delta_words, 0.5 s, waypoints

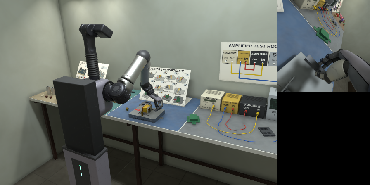R 99 694 1530, 0 100 0, 84 0 -55, 11, tips 12 26 105, 20 49 106, 4 50 105, -9 36 47. Base. Camera 766, -2 35 94, 100 6 0

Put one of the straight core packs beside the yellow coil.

R left 33 down 14 near 1 ccw 2 close 11t503522492i498489496m500490495r500500500 B500500500
